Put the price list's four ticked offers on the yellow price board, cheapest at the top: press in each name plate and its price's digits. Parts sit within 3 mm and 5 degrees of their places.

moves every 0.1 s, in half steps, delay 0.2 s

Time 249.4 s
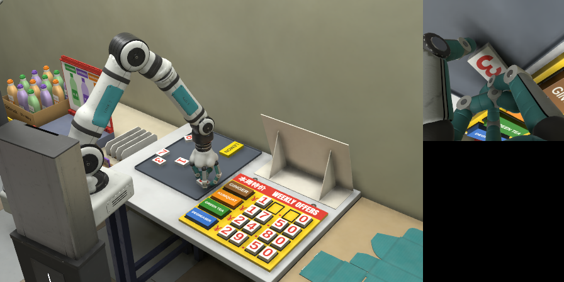C531 R484782650500600500559500419053t500451647i486504617m515522647r484522647l520507591e433637617

hold
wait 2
Rt500504500m497495500r504494500
hold
hold
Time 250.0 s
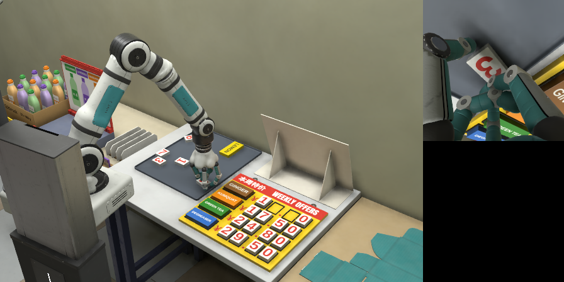C531 R484783650500600500559500419052t500451647i486504617m515522647r484522647l520507591e434637617

hold
Rt500503499m498498499r502497498
Rt500506498m498497499r503496497
Rt500508497m497496498r504495496
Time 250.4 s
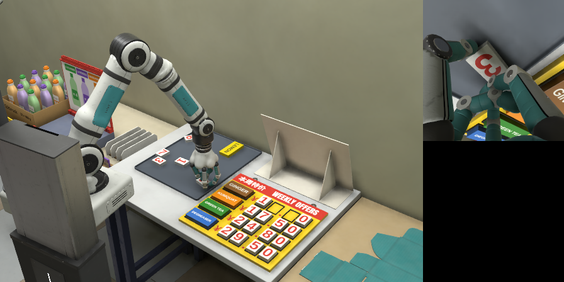C531 R484782650500600500559500419044t500454647i486504617m513518647r487518648l520507591e434637617

Rt500509496m497495498r504495496
Rt500510496m497494497r504494496
Rt500511496r503493496
hold
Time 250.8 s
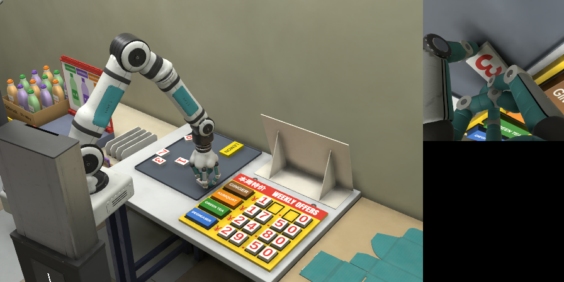C531 R484783650500600500559500419042t500456645i486504617m512517647r489518646l520507591e434637617

hold
R506472495500494500500
R517446488500484500500
R549450471502464500500
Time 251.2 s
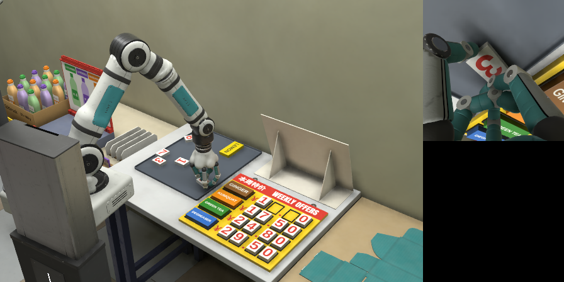C531 R485779649500600500562500421041t500456645i486504617m512517647r489518646l520507591e433636616

R582472453502446500500
R599490443502432500500
R599496443502424500500
R595498444502418500500
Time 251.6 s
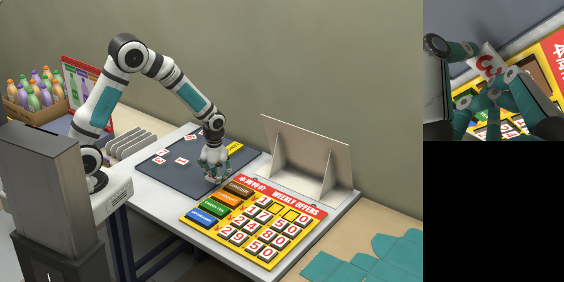C531 R499774641500600502585501447041t500456645i486504617m512517647r489518646l520507591e436637610

R593498444502416498500
R593500446502416498500
R593500446504416498500
R595500444504418496500
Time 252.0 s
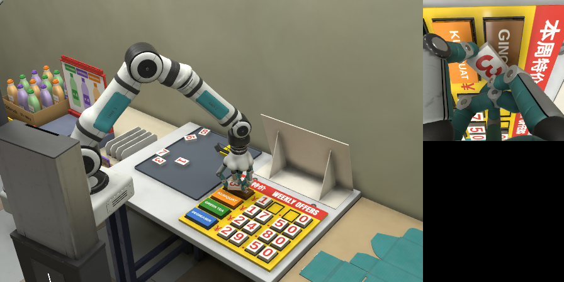C531 R522774628498600503599502512041t500456645i486504617m512517647r488518646l520507591e447644606

R595498444504422496500
R587500449502432496500
R576502456502444496500
R557510466502460496500
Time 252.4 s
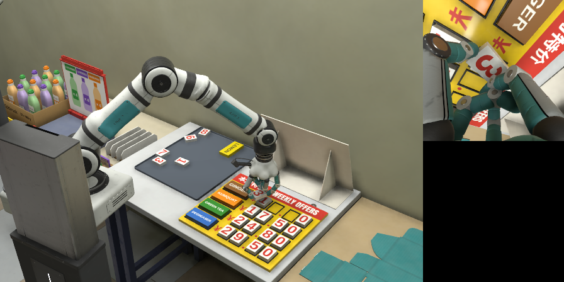C531 R540774617498600505582499557041t500456645i486504617m512517647r488518646l520507591e458654601

R538516476502474498500
R519514488
R504504496500496498500
hold
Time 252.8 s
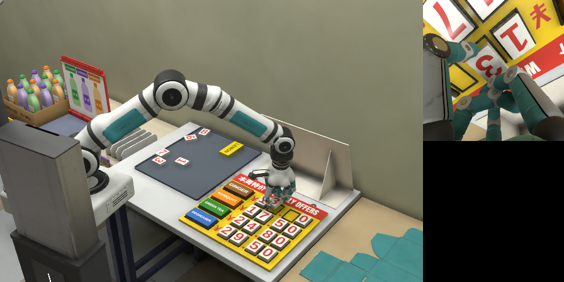C531 R549777612497600506568498573041t500456645i486504617m512517647r488518646l520507591e464661598

hold
hold
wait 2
R498496500
hold
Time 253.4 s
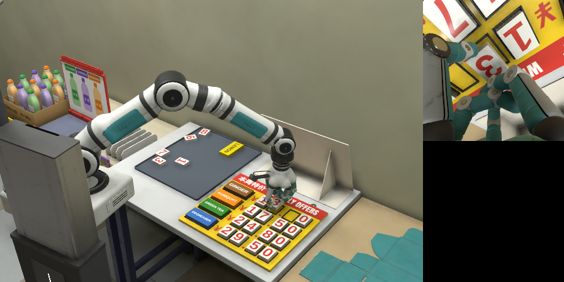C531 R549777612498600505567497574041t500456645i486504617m512517647r488518646l520507591e464661598

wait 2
R496504498
R494510499502500500500
R494514499
R498512498
R498506500
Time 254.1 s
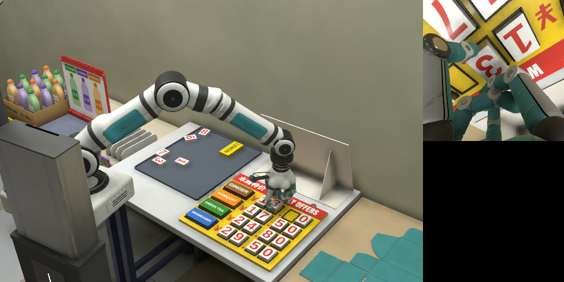C531 R549779612498600506567497574041t500456645i486504617m512517647r488518646l520507591e464662598

hold
hold
Rt500497501m503504500r497504500
Rt500495501m505507500r495507500
Rt500494501m507510500r493509500
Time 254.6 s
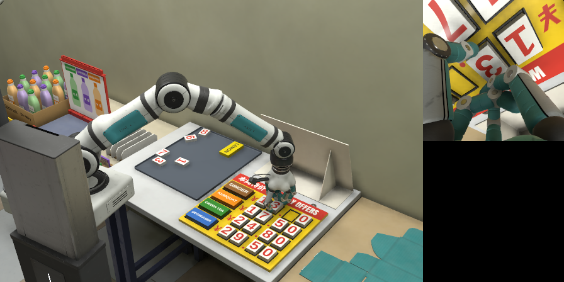C531 R549780612498600506567497574042t500456645i486504617m512518647r488518646l520507591e465662598

Rt500496499m504506500r496505500
Rt500499500m501500500r500500501
Rt500501500m498497500r502497501
Rt500503501m498496500
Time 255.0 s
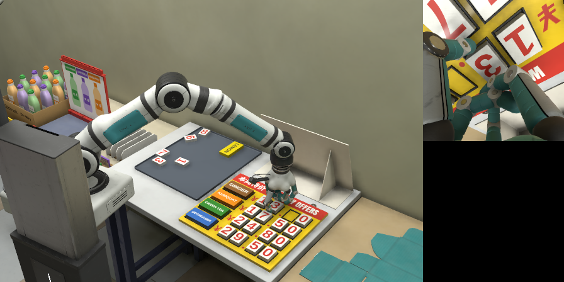C531 R549780612498600506567497574058t500451645i486504617m518525647r483525646l520507591e465662598

R498498498t500502501r501497500
Rt500500501
Rr500499500
hold
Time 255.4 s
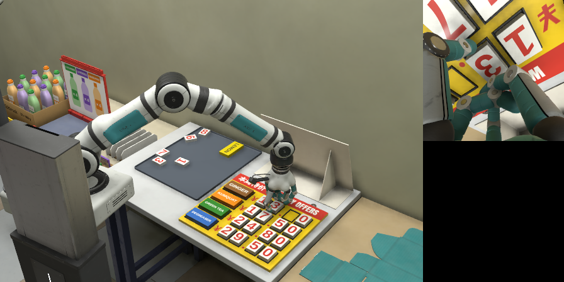C531 R549780612498600506567497574051t500452647i486504617m516521647r485521647l520507591e465662598

Rt500499500
R498494500
R498474500494500501500
R494456497488500503500
R474466479486500503500
R458490460486500503500
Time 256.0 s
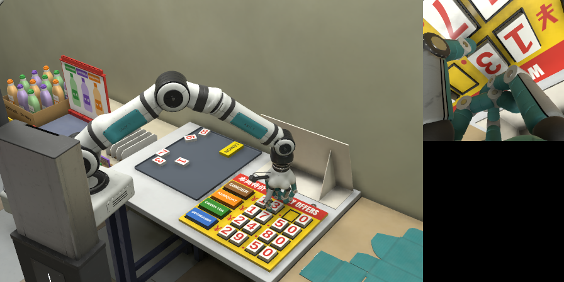C531 R548775611497600501567501574052t500451647i486504617m515521647r485521647l520507591e464660599

R466512467
R487526487
R496538498
R496540500
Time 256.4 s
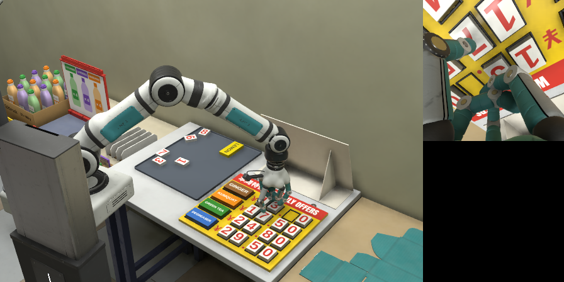C531 R543777606496600496567506574051t500451647i486504617m515521646r485521646l520507591e462658598

R494542497m499504502r499504502
R491534495m498510505r498510505
R491502495m496512505r499512506
R491472495t500501500m493513505r500514506
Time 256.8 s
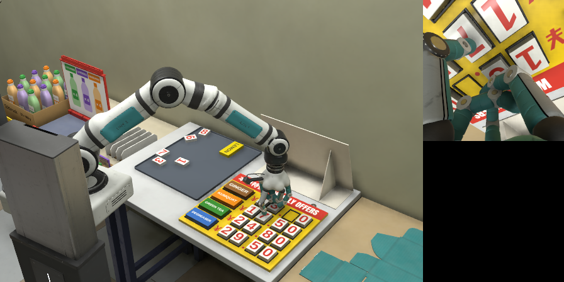C531 R544778607498600497567504574047t500451646i486504617m516517644r485517644l520507591e462658598

R496472498t500501500m494514504r500515505
R498480502t500499500m500501501r500503501
Rt500499500m504494499r499494498
Rm505491498r500490497
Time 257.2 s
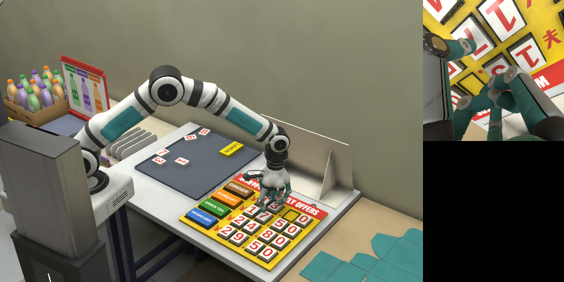C531 R543774606495600496567506574062t500452646i486504617m510532649r485532650l520507591e461656598

R496498502500498500500m503493498r500492497
R482496522500490500500
R467494546500480500500m501498499
R451494572502470500500
